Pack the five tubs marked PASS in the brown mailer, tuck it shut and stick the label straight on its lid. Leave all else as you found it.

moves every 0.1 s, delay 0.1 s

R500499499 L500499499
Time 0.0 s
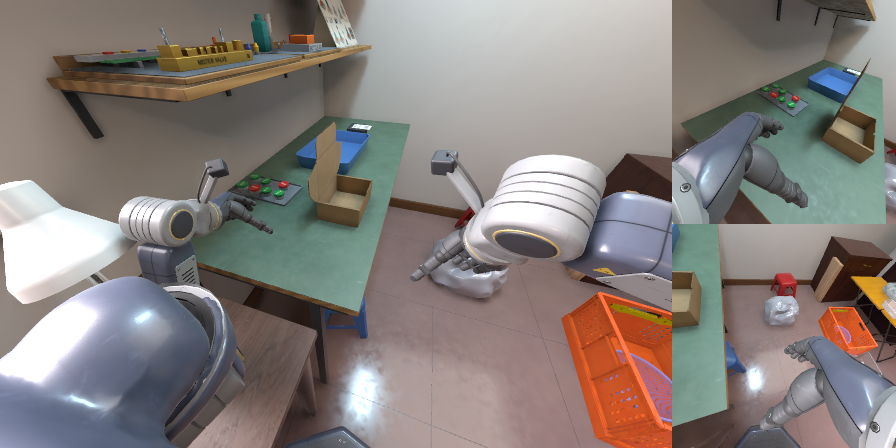C540 R544581317466592518581519556096t515488623i521606624m504606625r487607622l472604602e607537254 L451587358557571540557500418096t515512623i521394624m504394625r487393622l472396602e426624293 E531540

Re501506503
Re502516507
R500500498e502522509
Re501517507
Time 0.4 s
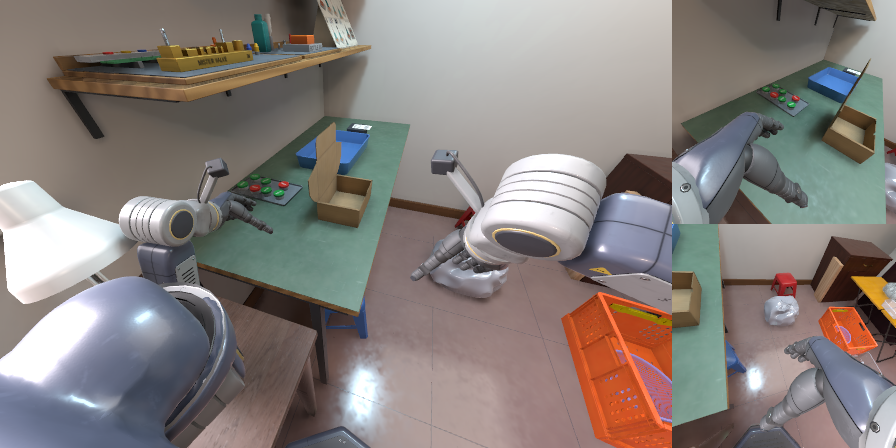C540 R544581317466592518581519556096t515488623i521606624m504606625r487607622l472604602e607543256 L451587358557571540557500418096t515512623i521394624m504394625r487393622l472396602e426624293 E531540

hold
L500499498
hold
hold
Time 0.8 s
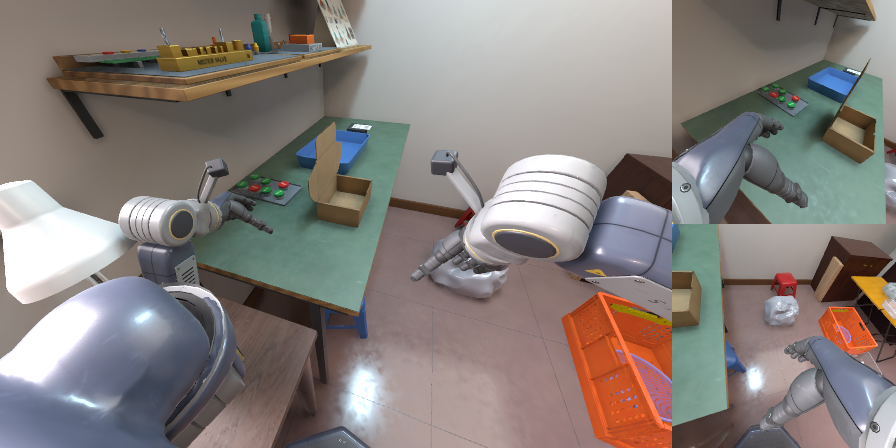C540 R544581317466592518581519556096t515488623i521606624m504606625r487607622l472604602e607544257 L451587358557571540557500418096t515512623i521394624m504394625r487393622l472396602e426624293 E531540

hold
B501499500
B508493500
B518484500
B529474500
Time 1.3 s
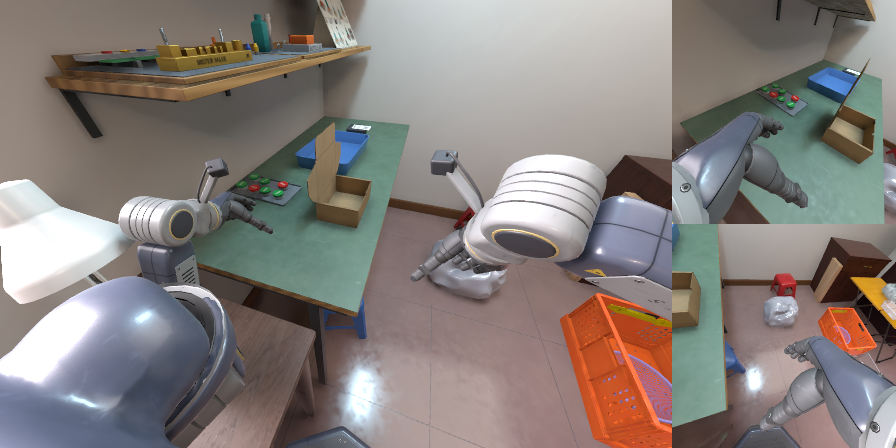C540 R545581317467593518581518556096t515488623i521606624m504606625r487607622l472604602e610544258 L452587359558571540558500418096t515512623i521394624m504394625r487393622l472396602e428624294 E531540

B537467500
B542463500
B542463500
R498499499 B539466501
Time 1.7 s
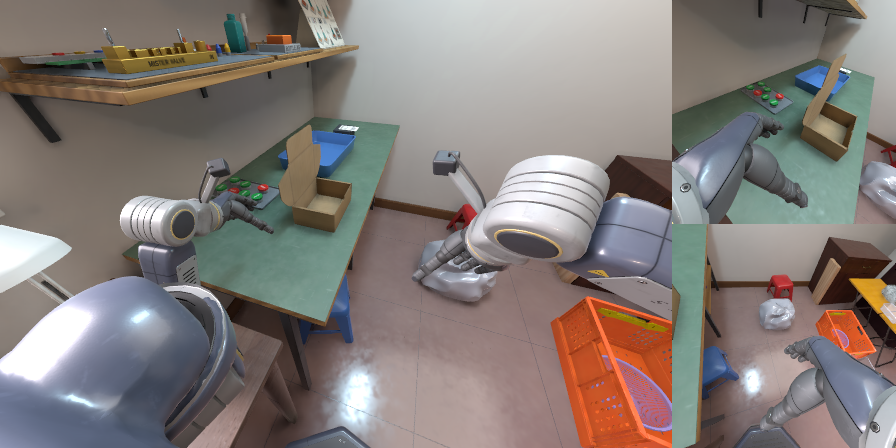C540 R544581317466592518581519556096t515488623i521606624m504606625r487607622l472604602e607544257 L451587358557571540557500418096t515512623i521394624m504394625r487393622l472396602e425624293 E531540

B532471501
B524479500
B513488500
hold
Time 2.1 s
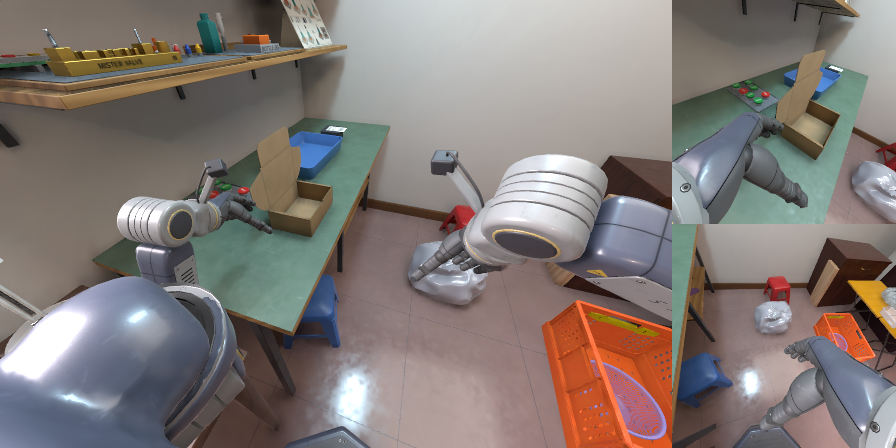C540 R544581316466592518581519556096t515488623i521606624m504606625r487607622l472604602e605544256 L450587358557571540557500418096t515512623i521394624m504394625r487393622l472396602e423624292 E531540

hold
hold
hold
hold
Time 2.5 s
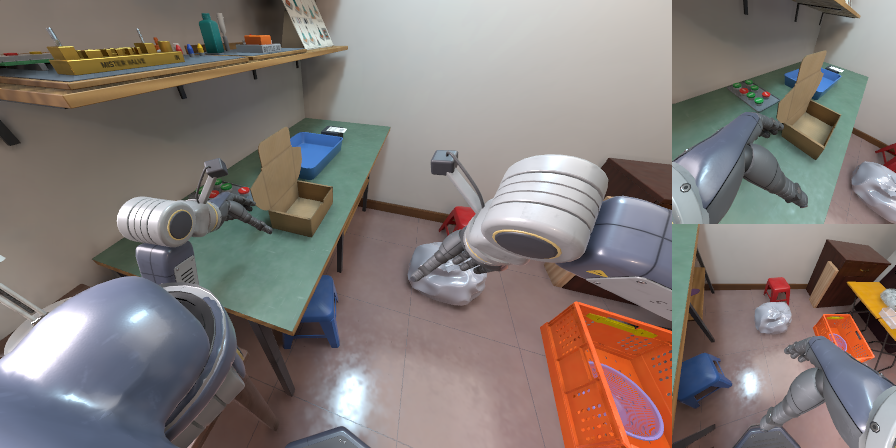C540 R545581317466593518581519556096t515488623i521606624m504606625r487607622l472604602e608544257 L451587358558571540558500418096t515512623i521394624m504394625r487393622l472396602e426624293 E531540

hold
hold
hold
hold
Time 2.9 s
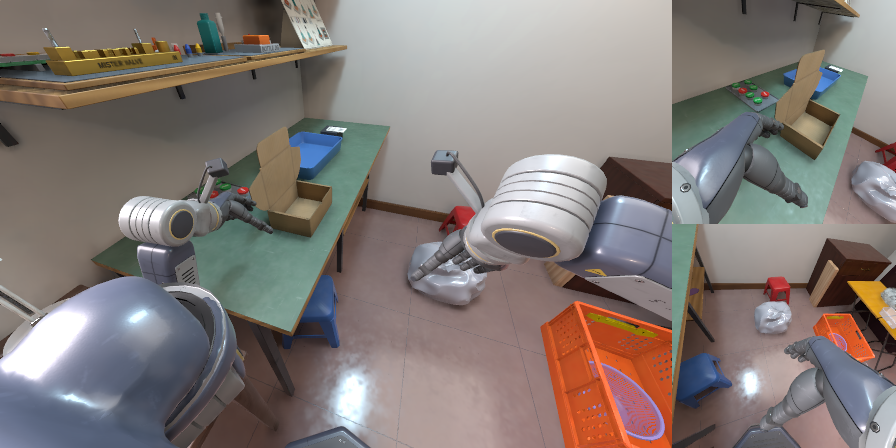C540 R544581317466592518581519556096t515488623i521606624m504606625r487607622l472604602e607544257 L451587358557571540557500418096t515512623i521394624m504394625r487393622l472396602e426624293 E531540

hold
R501498499 L501498499
R501492499e500493500 L501492499e500493500
R500484498e500485500 L500483499e501484500
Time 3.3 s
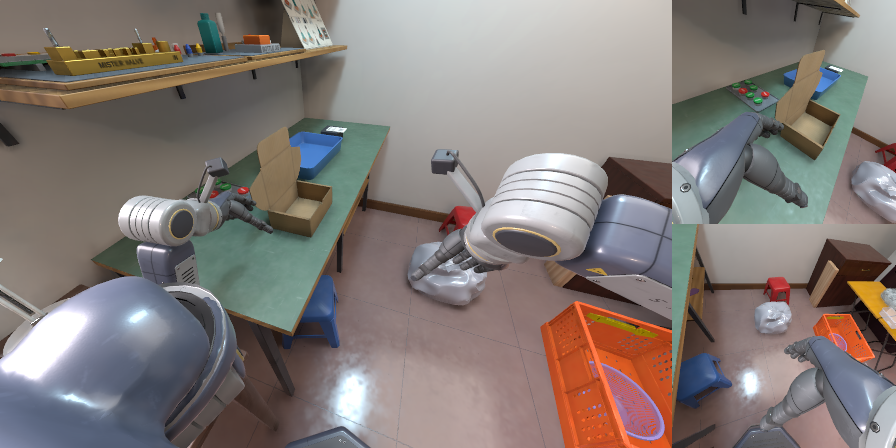C540 R544581317466592518581519556096t515488623i521606624m504606625r487607622l472604602e607544257 L451587358557571540557500418096t515512623i521394624m504394625r487393622l472396602e425624293 E531540

R500478498e500479500 L499477498e500478501
R500474498e499477500 L500474498e497475505
R500476499e499478500 L500475499e497477504
R500479499e500480500 L500478499e499479502
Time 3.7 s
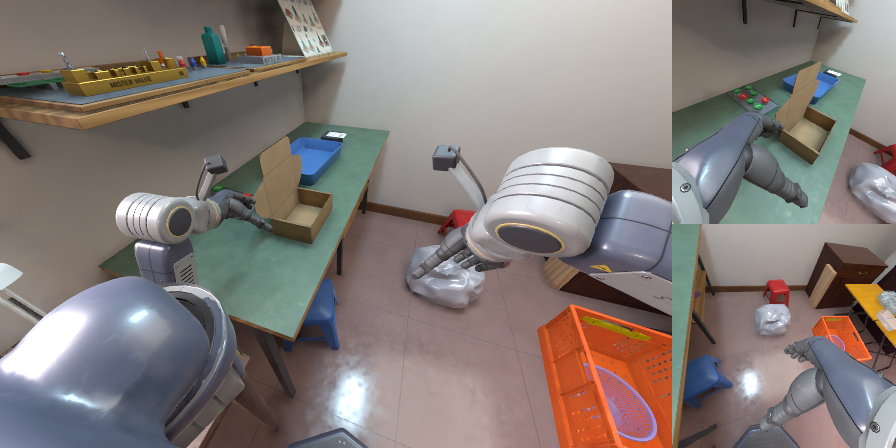C540 R544579317466592518581519556096t515488623i521606624m504606625r487607622l472604602e607543257 L451585358557571540557500418096t515512623i521394624m504394625r487393622l472396602e425623295 E531540

R500480499e500481500 L500480498e500481500
R501481498e500482500 L501481498e501482499
R500486498e501484500 L501486498e505486494
Re501491500 L500493499e505493494
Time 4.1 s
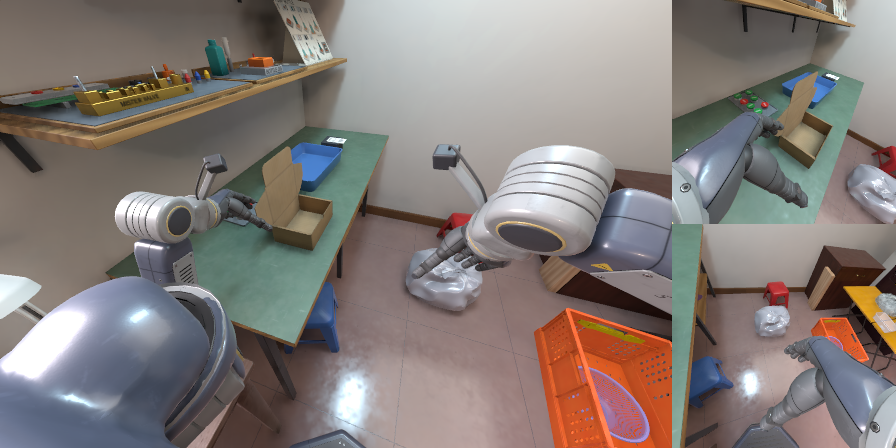C540 R544580317466592518581519556096t515488623i521606624m504606625r487607622l472604602e607544257 L451586358557571540557500418096t515512623i521394624m504394625r487393622l472396602e425624294 E531540

R500499499 L500498499
hold
hold
hold
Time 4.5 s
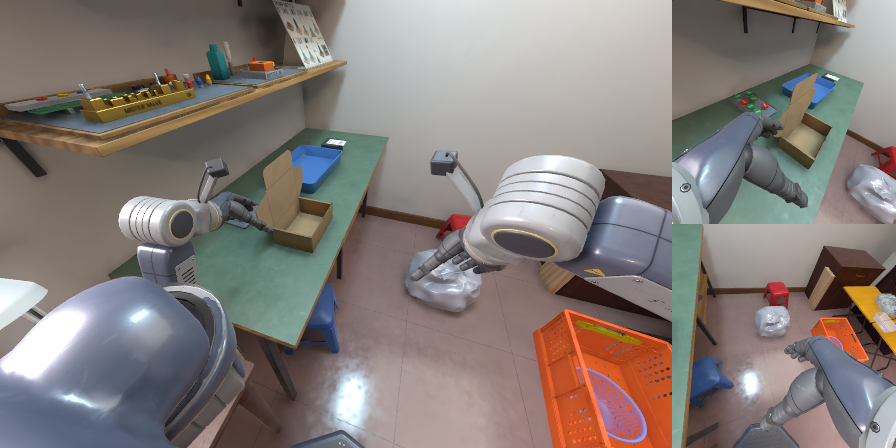C540 R544581317466592518581519556096t515488623i521606624m504606625r487607622l472604602e607544257 L451587358557571540557500418096t515512623i521394624m504394625r487393622l472396602e426624293 E531540

hold
Ri499500500m500493500r500499500
Ri497500500m500467494r500480501l501492504
Ri495500500m501444473r501448487l503463506
Ri495500500m502448456r502436457l507439486
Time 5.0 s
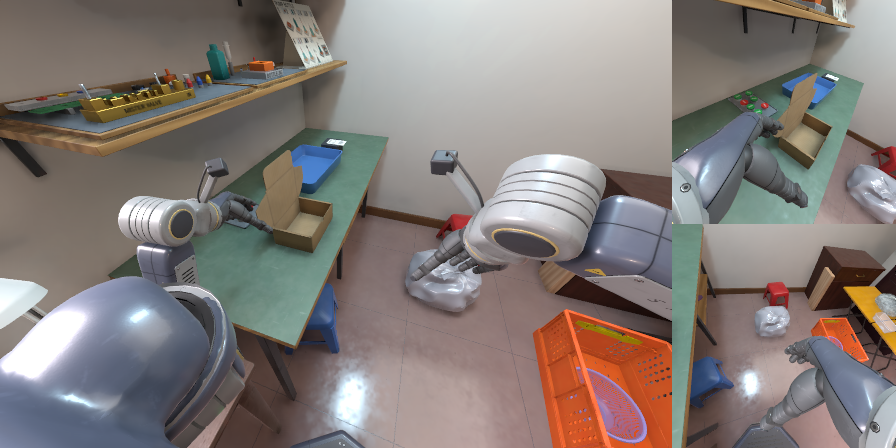C540 R544581317466592518581519556087t515488623i518606624m505574619r488584622l473593607e607544257 L451587358557571540557500418096t515512623i521394624m504394625r487393622l472396602e426624293 E531540

Rm501470459r502456447l507444457
Rm501491477r502484459l505471452
Rm501497493r501498485l501495470
Rm501499495r500500498l500501492
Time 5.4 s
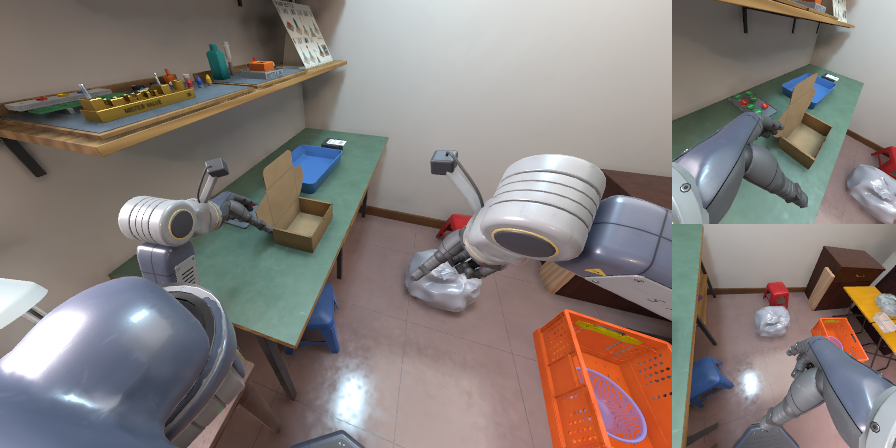C540 R544581317466592518581519556072t515488623i515605624m506544579r490540570l479538565e607544257 L451587358557571540557500418096t515512623i521394624m504394625r487393622l472396602e426624293 E531540

Rr500500498l500500498
Rr500500498
Rr500500498 Li499500500m500510500r500504501
Rr500500498l500501499 Li497500500m500534493r500524499l501512505
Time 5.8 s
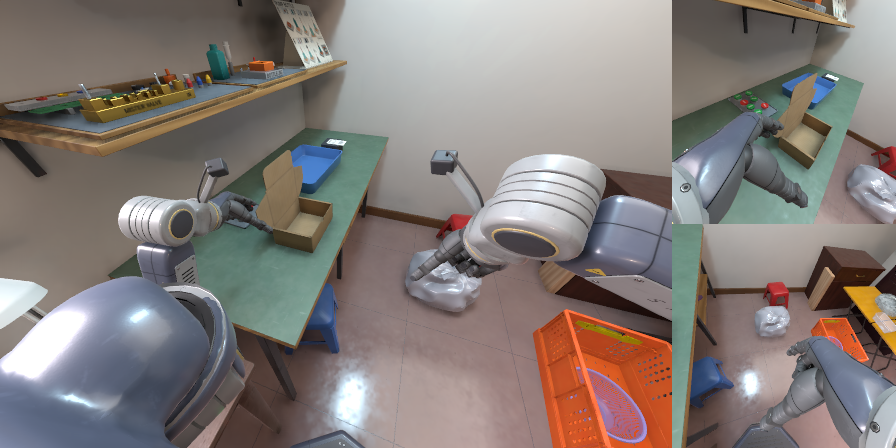C540 R544581317466592518581519556072t515488623i515605624m507543575r490540568l479538560e607544257 L451587358557571540557500418096t515512623i521394624m504395625r487394622l472396602e426624293 E531540

Li495500500m501555471r501558481l505543504
Li495500500m502550457r502561455l507563481
Lm502529460r503540449l506551455
Lm501509478l502524457
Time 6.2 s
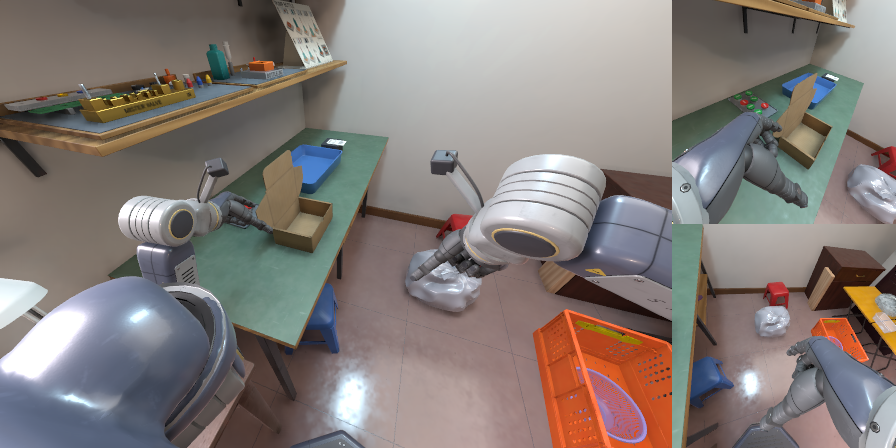C540 R544581317466592518581519556072t515488623i515605624m507543575r490540566l478539560e607544257 L451587358557571540557500418074t515512623i516395624m505452592r489456593l477450598e426624293 E531540

Lm501503492r501501487
Lm500500495l501500494
Lm500500496r500500496l501500496
L494505499500499500500t500494502i500512502
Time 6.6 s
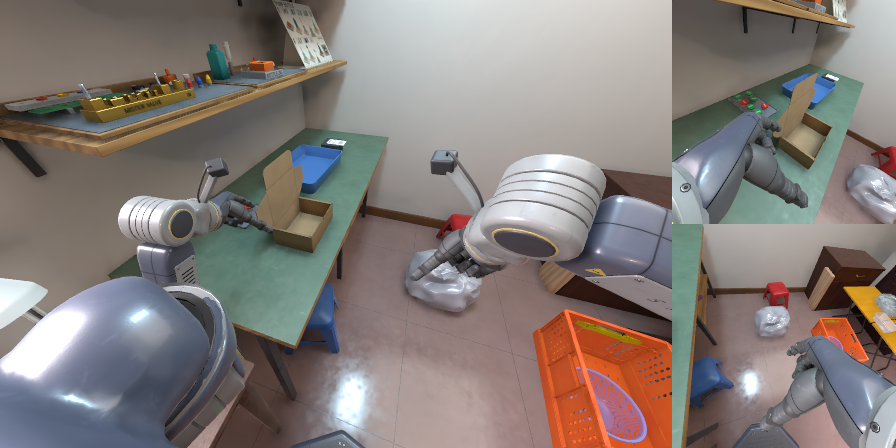C540 R544581317466592518581519556072t515488623i515605624m507543575r490540566l478539560e607544257 L451587358557571540557500418072t515512623i515395624m506456575r490460569l479462562e426624293 E531540

L480517502500497501500t500488502i500517502
L468527504499496501500t500489501i500516501
L464531504499496501500t500489500i500510500
L463531504500495501500t500491499i500504499
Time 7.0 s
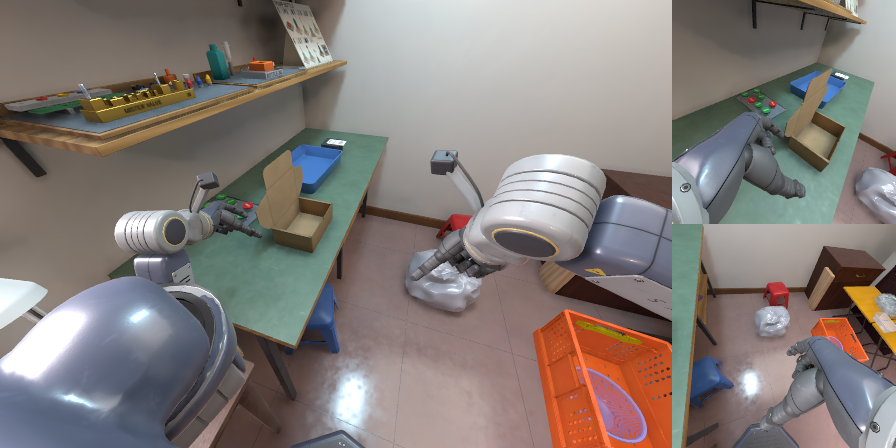C540 R544581317466592518581519556072t515488623i515605624m507543575r490540566l478539560e607544257 L441596360555572542561500421052t515501625i515412626m506456575r490460566l479461560e430629286 E531540

L464531504500495501500t500499500i500503500
L464531505499495501500t500485500i501517499m500500498r500499498l500499498
L464531505499495501500t500499500i500502500m500500499r500499500l500500499e516506492
L464531504500495501500t500486499i500511499m500500498r500500499l500500499
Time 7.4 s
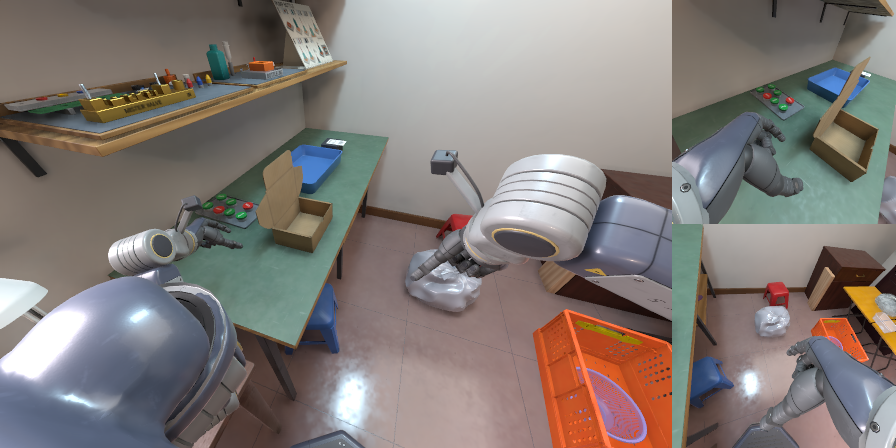C540 R544581317466592518581519556072t515488623i515605624m507543575r490540566l478539560e607544257 L422612363551573545567499426034t515489625i516424625m506456573r490460565l479461559e439635277 E531540

L466529504500495501500t500503499i499491500m500500501r500500501l500500501
L472523503500495501500t500502500e507502501
L484513501500497501500
L495504500
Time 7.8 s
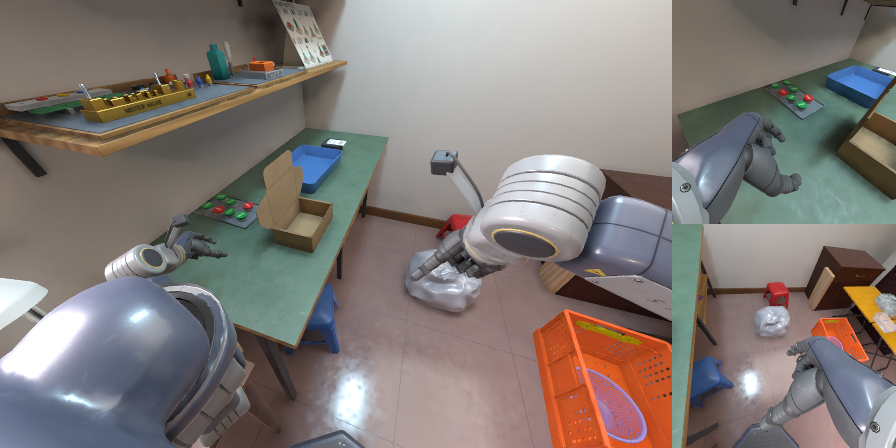C540 R544581317466592518581519556072t515488623i515605624m507543575r490540566l478539560e607544257 L411622365548574548571500430039t515490624i515417625m506456574r490460566l479461560e443635276 E531540

L499500499i500499500
hold
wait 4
L501498498
hold
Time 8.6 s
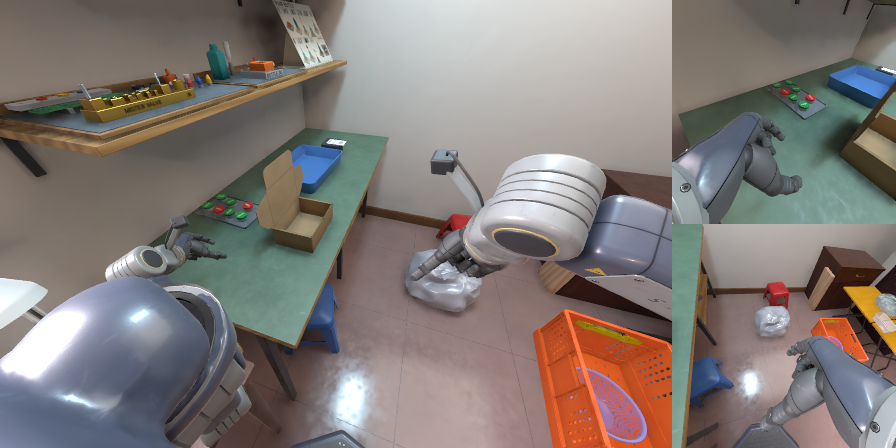C540 R544581317466592518581519556072t515488623i515605624m507543575r490540566l478539560e607544257 L410623365547574548571500430041t515492625i515415625m506456574r490460566l479461560e443636276 E531540

L501498498
hold
hold
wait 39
R498501498500500503500
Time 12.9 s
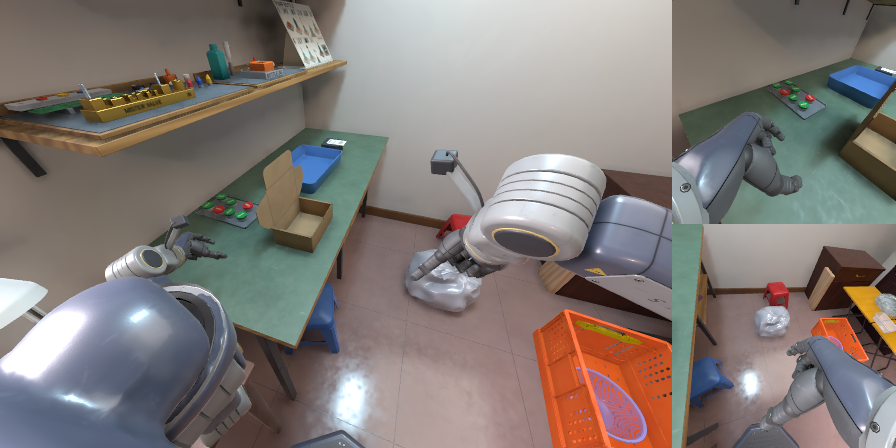C540 R544581317466592518581519556072t515488623i515605624m507543575r490540566l478539560e607544257 L410622365547574548571500430041t515492625i515415625m506456574r490460566l479461560e443636276 E531540

R492505498499501508500
R485508498497501513500e503509500
R478509497496502518500e504510499
R473509496495503524500e504516499
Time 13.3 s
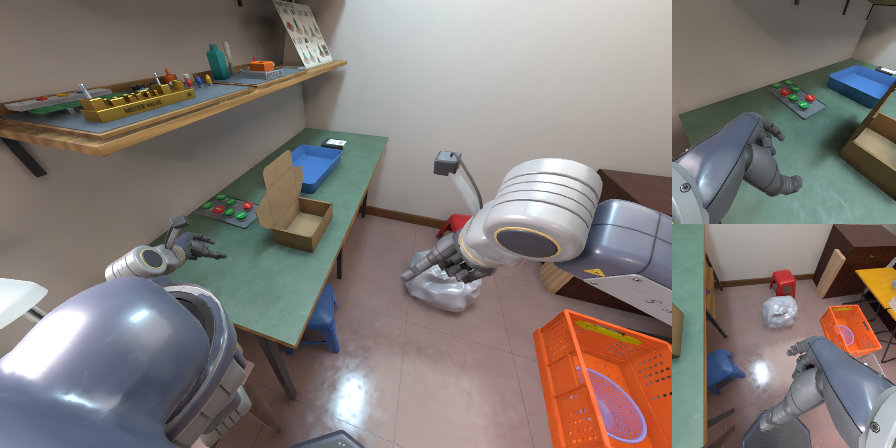C540 R537584316450585515577536553072t515488623i515605624m507543575r490540566l478539560e608548257 L410622365547574548571500430041t515492625i515415625m506456574r490460566l479461560e443636276 E531540

R467507495493505530500e506522498
R463503495491507535500e505525498
R460496496488510540500e505528497
R460487498485513544500e504532496
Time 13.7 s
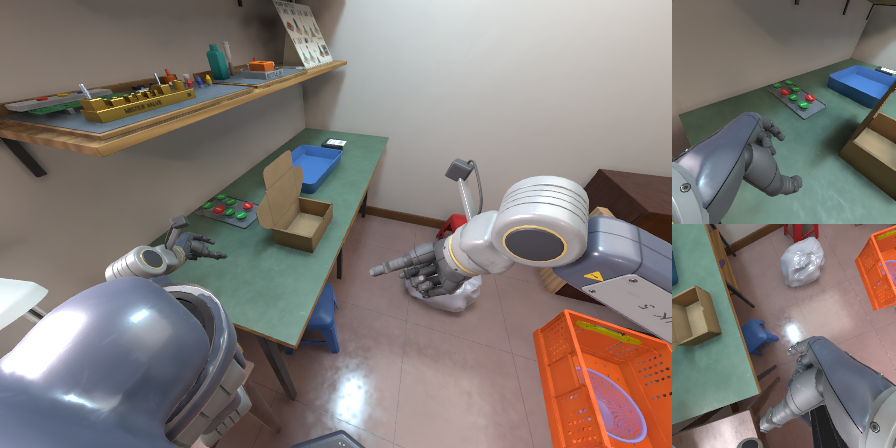C540 R519584315415550513551577537072t515488623i515605624m507543575r490540566l478539560e611558256 L410622365547574548571500430041t515492625i515415625m506456574r490460566l479461560e443636276 E531540

R464477500481515548500e503536495
R472468504478517552500e502540492
R483461511474519554500e501542490
R497456519470520556500e499541489
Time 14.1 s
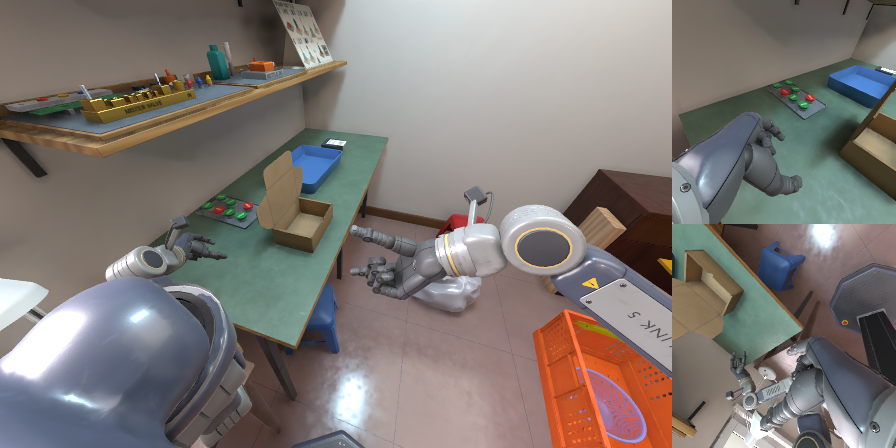C540 R506569318407485532484599500072t515488623i515605624m507543575r490540566l478539560e612575253 L410623365547574548571500430041t515492625i515415625m506456574r490460566l479461560e443636276 E531540

R513457527467520558500e497540487
R529463534464520559500e494543485
R544475539461519560500e491544484
R556490541460518561500e488543483
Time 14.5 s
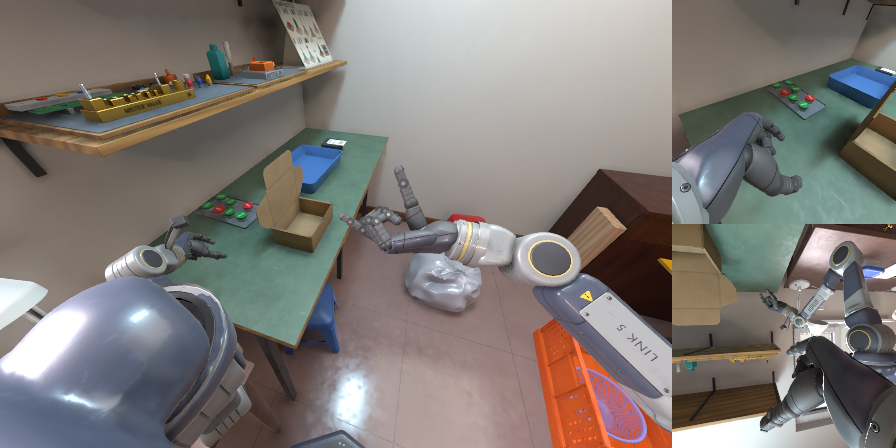C540 R516552333449451571417551476072t515488623i515605624m507543575r490540566l478539560e611588249 L410622365547574548571500430041t515492625i515415625m506456574r490460566l479461560e443636276 E531540

R564508541460517560500e486541482
R566526537461516559500
R564542530462515557500
R558555523464514555500
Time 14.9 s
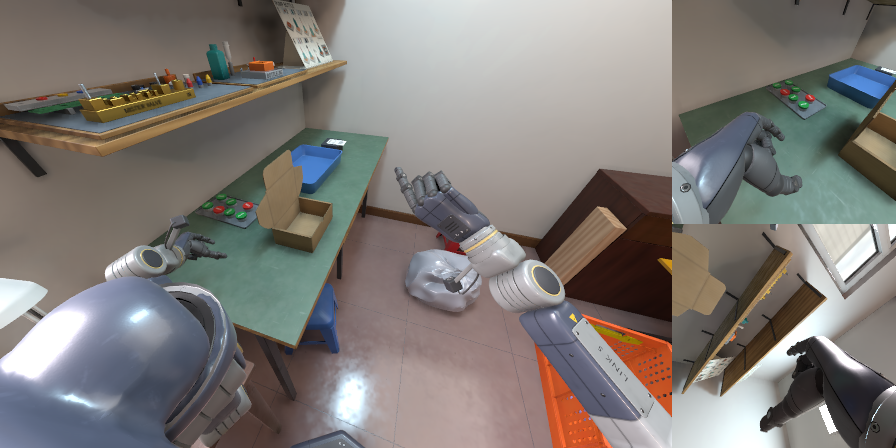C540 R549563353508495600416445504072t515488623i515605624m507543575r490540566l478539560e604608239 L410622365547574548571500430041t515492625i515415625m506456574r490460566l479461560e443636276 E531540

R548564515466513552500
R537569506469512549500
R525569499472511544500
R516564494474510539500
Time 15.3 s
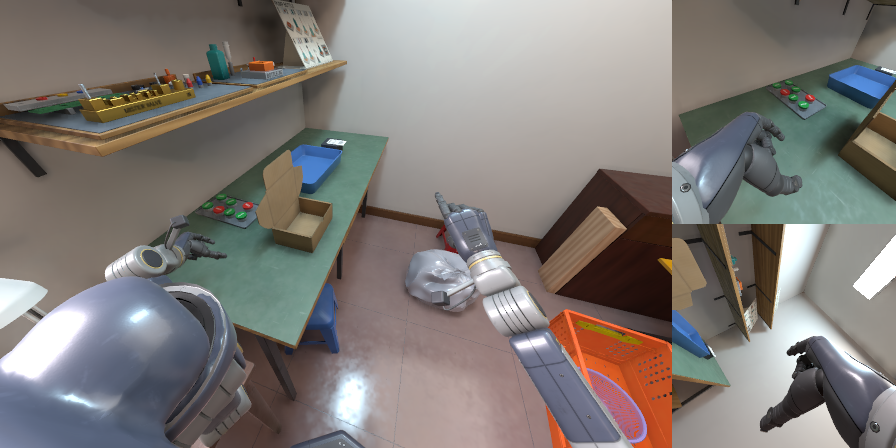C540 R566596357508550586478417551072t515488623i515605624m507543575r490540566l478539560e595620232 L410622365547574548571500430041t515492625i515415625m506456574r490460566l479461560e443636276 E531540

R509557490477509533500
R503549489481508528500e487511491
R499539489485506522500
R498528490488504516500
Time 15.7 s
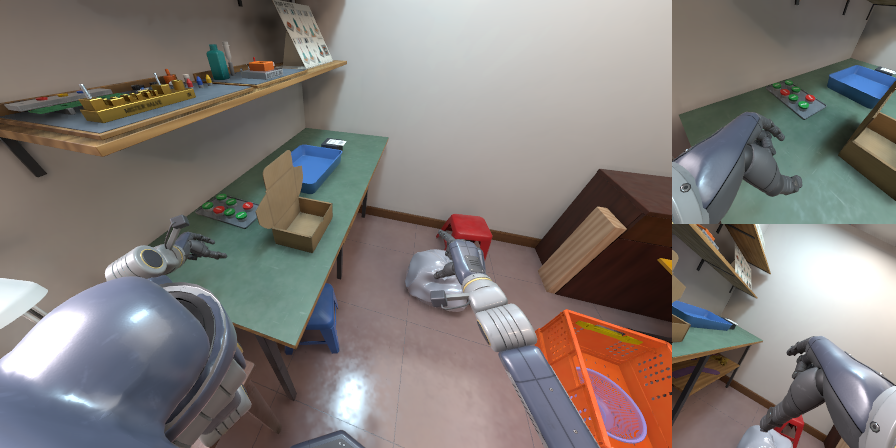C540 R567619352489573567519435574072t515488623i515605624m507543575r490540566l478539560e589626227 L410622365547574548571500430041t515492625i515415625m506456574r490460566l479461560e443636276 E531540

R498518493492503511500
R499509496496502505500
hold
hold
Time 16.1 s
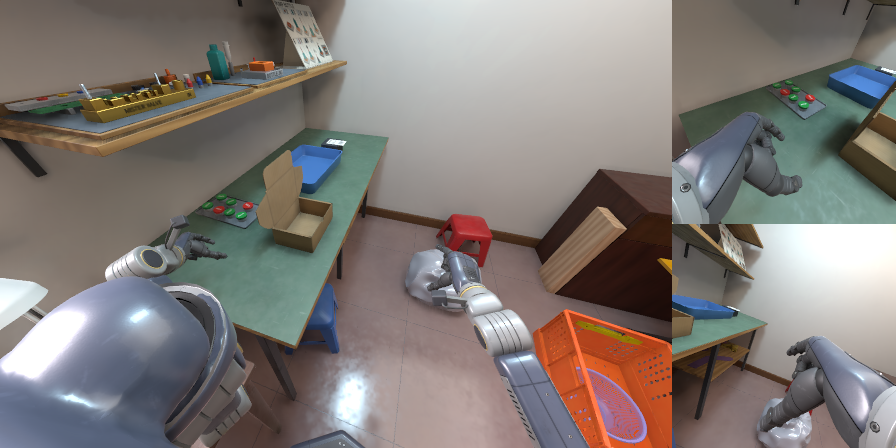C540 R566625350483577562528444578072t515488623i515605624m507543575r490540566l478539560e587627226 L410622365547574548571500430041t515492625i515415625m506456574r490460566l479461560e443636276 E531540

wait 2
R500498498
hold
R500499498
R500499498
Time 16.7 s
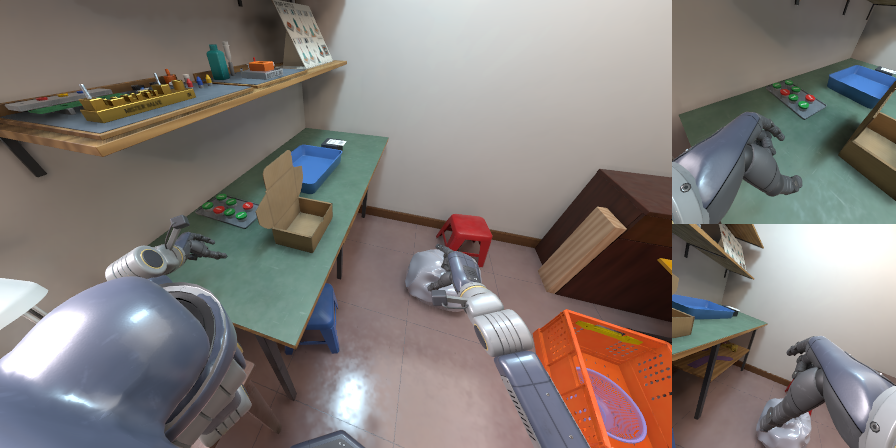C540 R566624350483577562528444578072t515488623i515605624m507543575r490540566l478539560e587627226 L410622365547574548571500430041t515492625i515415625m506456574r490460566l479461560e443636276 E531540

hold
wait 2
B502500501
B509501504
B518502508
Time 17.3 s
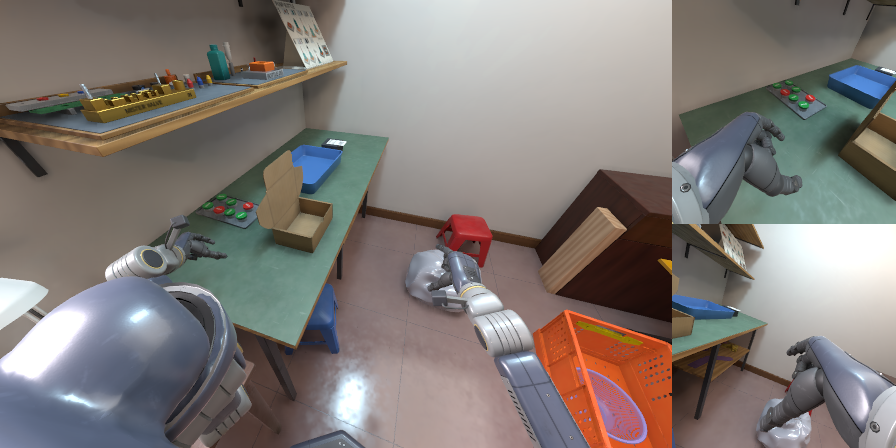C540 R567624350483577562528443578072t515488623i515605624m507543575r490540566l478539560e587627227 L410622365547574548571500430041t515492625i515415625m506456574r490460566l479461560e443636277 E531540

B527504513
B535505517
B543506520
B549507523
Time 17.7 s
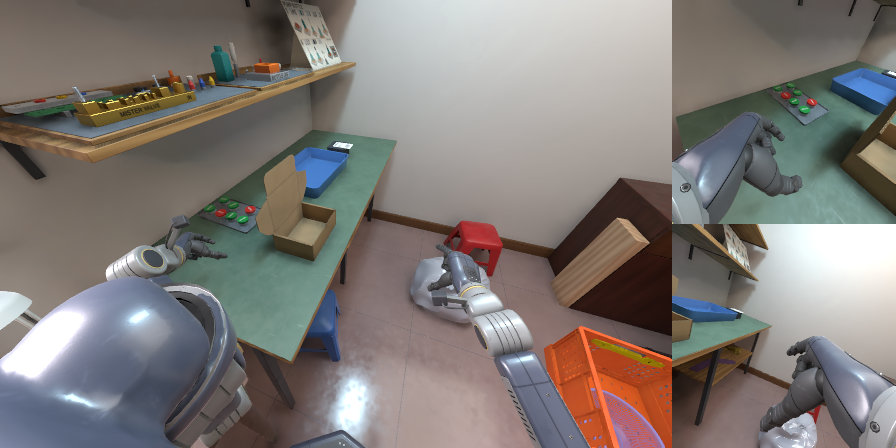C540 R567624350483577562528444578072t515488623i515605624m507543575r490540566l478539560e587627227 L410622365547574548571500430041t515492625i515415625m506456574r490460566l479461560e443636277 E531540

B553507526
B556508527
B558508528
B559509528
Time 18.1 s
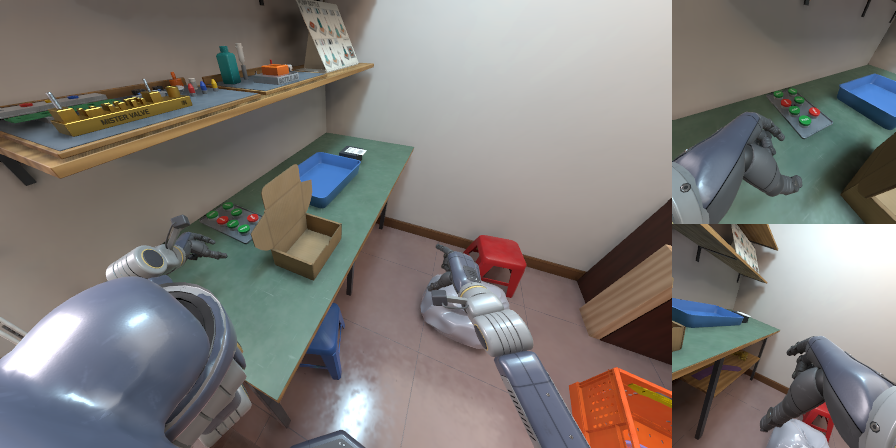C540 R566624350483577562528444578072t515488623i515605624m507543575r490540566l478539560e587627226 L410622365547574548571500430041t515492625i515415625m506456574r490460566l479461560e443636277 E531540

B558508528
B556508527
L499499498 B552507525
B547507522
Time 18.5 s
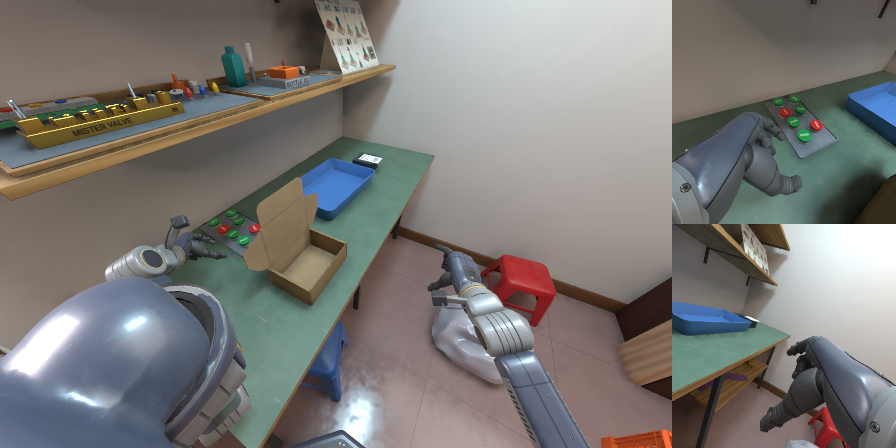C540 R566624349483577561528444578072t515488623i515605624m507543575r490540566l478539560e587627226 L410622365547574548571500430041t515492625i515415625m506456574r490460566l479461560e443636276 E531540

B540506519
B532505516
B524503512
B516502507
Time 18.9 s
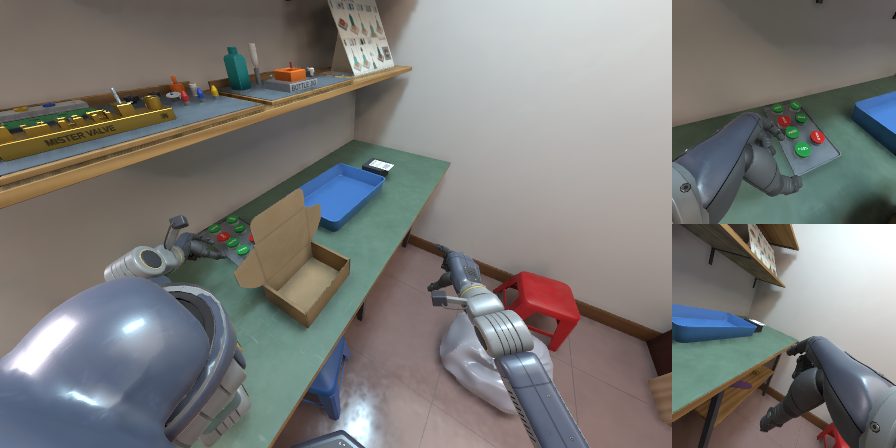C541 R566624349483577561528444578072t515488623i515605624m507543575r490540566l478539560e587627225 L410623364547574548571500430041t515492625i515415625m506456574r490460566l479461560e443635275 E531540

B507500503
hold
hold
hold
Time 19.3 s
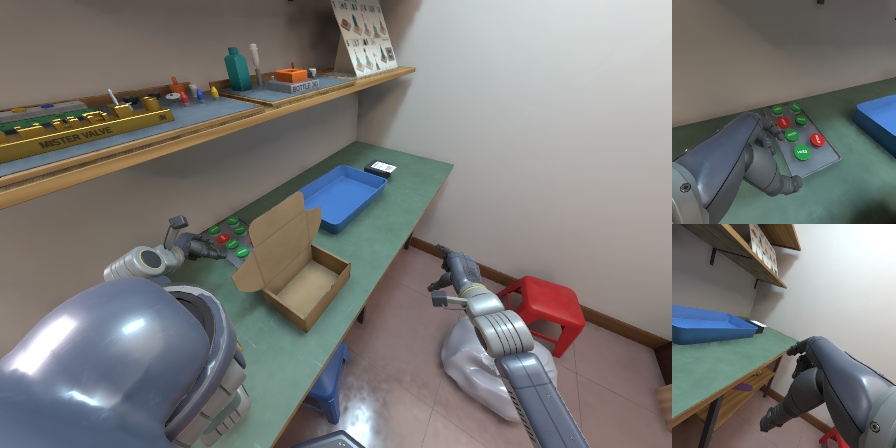C540 R566624349483577562528444578072t515488623i515605624m507543575r490540566l478539560e587627226 L410622365547574548571500430041t515492625i515415625m506456574r490460566l479461560e443636276 E531540

hold
hold
hold
hold
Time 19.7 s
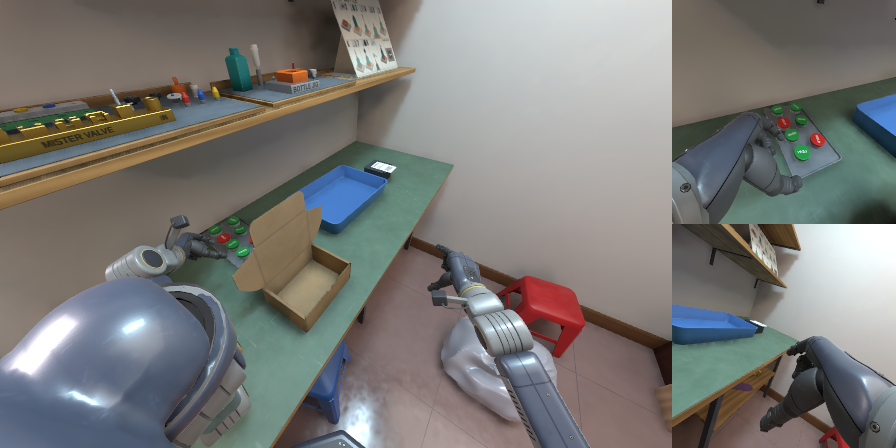C540 R566624350483577561528444578072t515488623i515605624m507543575r490540566l478539560e587627226 L410623365547574548571500430041t515492625i515415625m506456574r490460566l479461560e443636276 E531540

hold
hold
hold
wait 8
R497499498499500501500
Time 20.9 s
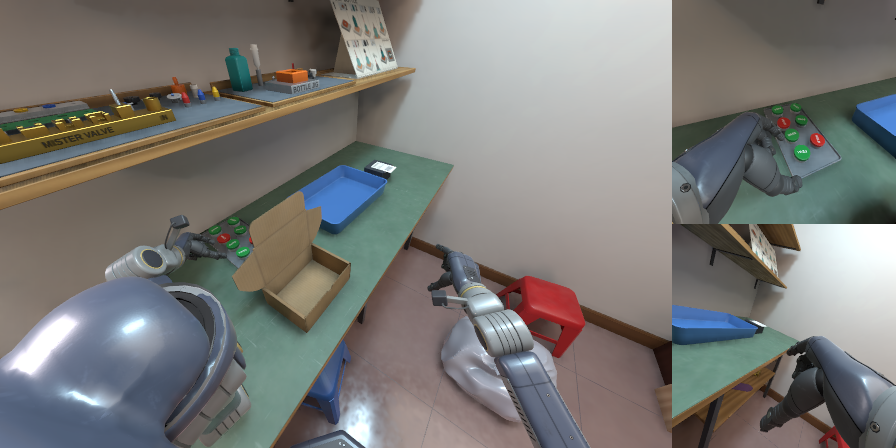C540 R566624350483577562528444578072t515488623i515605624m507543575r490540566l478539560e587627226 L410622365547574548571500430041t515492625i515415625m506456574r490460566l479461560e443636276 E531540

R478500497496498504500
R457502495493495507500
R448503494491494508500
R447502494490494509500
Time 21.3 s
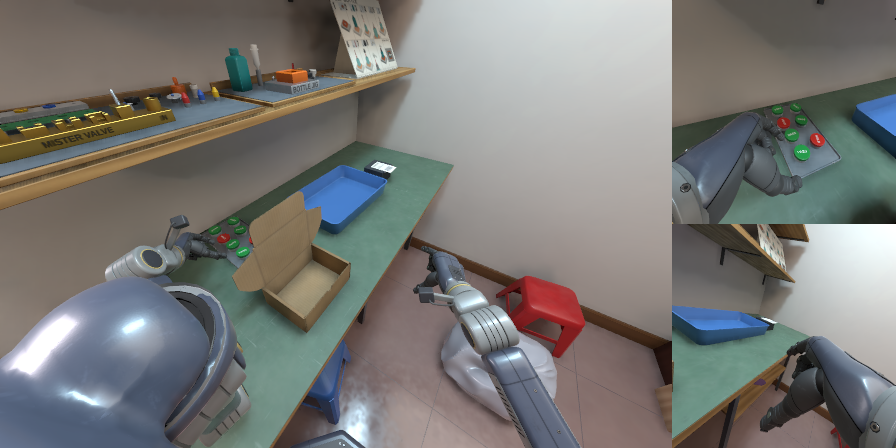C540 R550625348473581553528454585072t515488623i515605624m507543575r490540566l478539560e585627231 L410622365547574548571500430041t515492625i515415625m506456574r490460566l479461560e443636276 E531540

R447502494490495509500e497494523
R448502494490495509500
R449502494491494509500
R448503494491494509500
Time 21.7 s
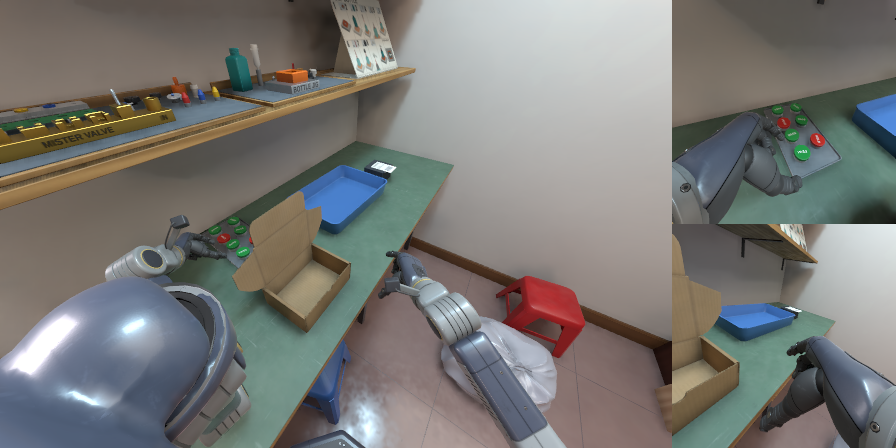C540 R529626345459583539526470592072t515488623i515605624m507543575r490540566l478539560e583625239 L410622365547574548571500430041t515492625i515415625m506456574r490460566l479461560e443636276 E531540

R448503493490494509500
R449502494490494509500e488491525
R450502494491495508500e487491524
R455502494492496508500e486492521
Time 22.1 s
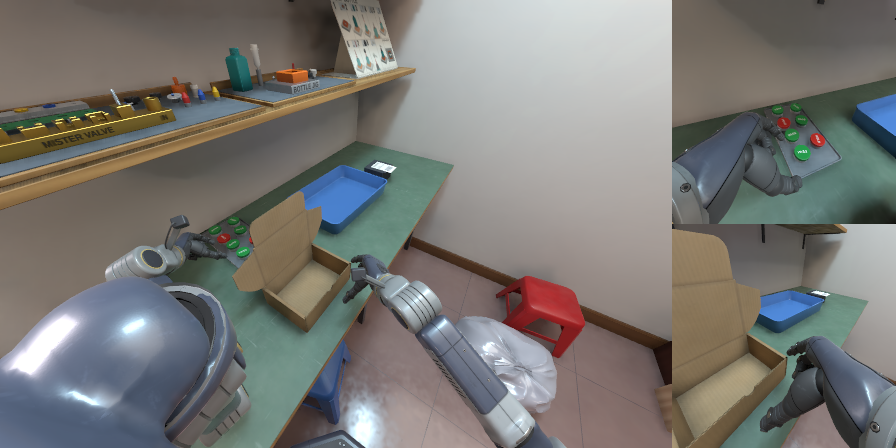C540 R505628342446581522520487597072t515488623i515605624m507543575r490540566l478539560e578622250 L410622365547574548571500430041t515492625i515415625m506456574r490460566l479461560e443636276 E531540

R471501496495497505500
R489500498499498502500
R498500499
hold
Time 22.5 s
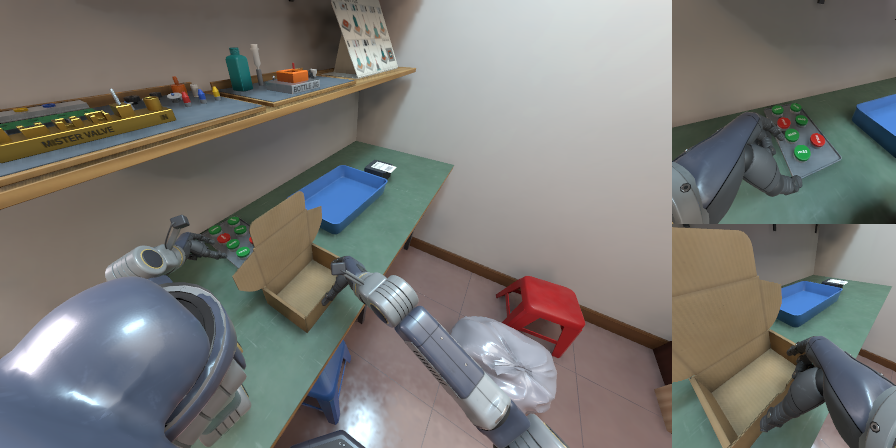C540 R494629341440579515517494598072t515488623i515605624m507543575r490540566l478539560e574620256 L410622365547574548571500430041t515492625i515415625m506456574r490460566l479461560e443636276 E531540

R500499498500500500500
hold
hold
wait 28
R500514498
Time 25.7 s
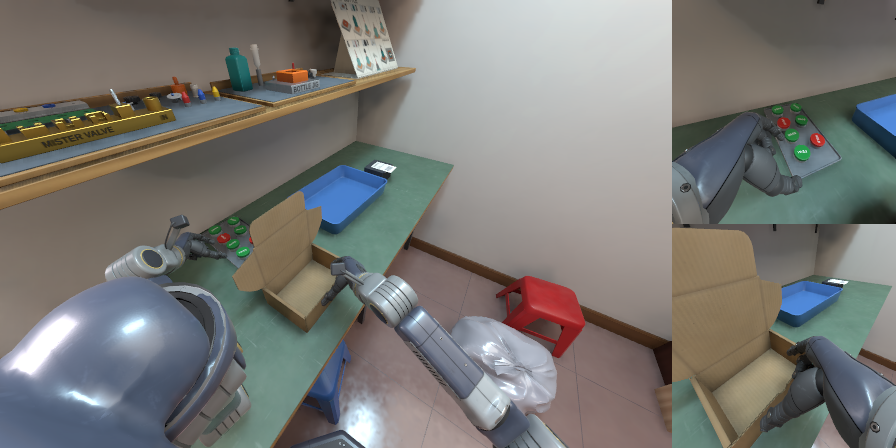C540 R494629341440579515517494598072t515488623i515605624m507543575r490540566l478539560e573620256 L410622365547574548571500430041t515492625i515415625m506456574r490460566l479461560e443636276 E531540

R499528498500499500500
R499529498
R501522499
R501512499500505500500
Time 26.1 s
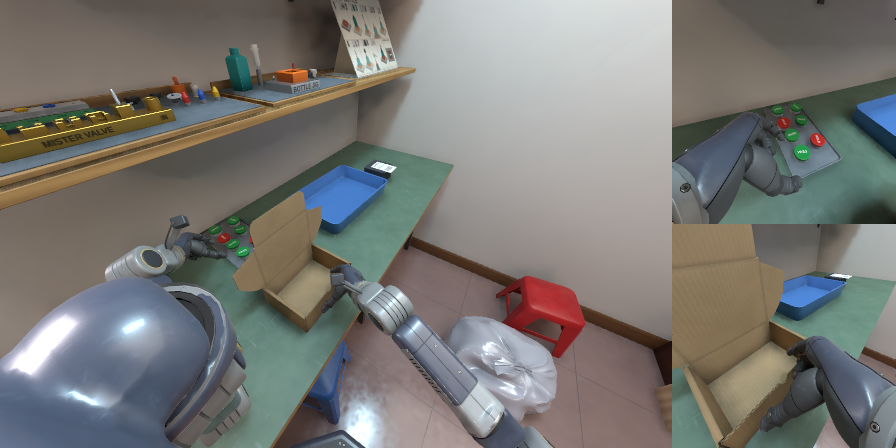C540 R494638341440579514516495599072t515488623i515605624m507543575r490540566l478539560e572623252 L410622365547574548571500430041t515492625i515415625m506456574r490460566l479461560e443636276 E531540

R500503498500511500500
R499499498500513500500
R499499499500512500500
R500499501501513500500
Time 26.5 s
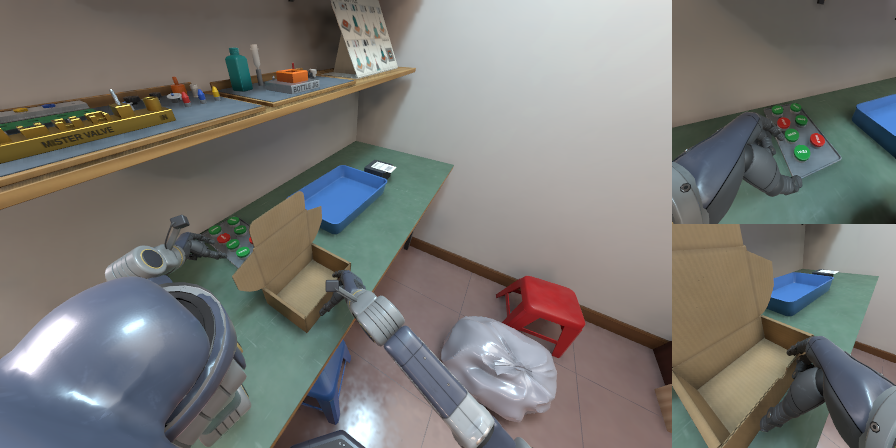C540 R494641341443579523531495595072t515488623i515605624m507543575r490540566l478539560e567626249 L410622365547574548571500430041t515492625i515415625m506456574r490460566l479461560e443636276 E531540

R501500502500514500500
R502500504500515500500e490498507
R502500505500515500500
R501500505500515500500
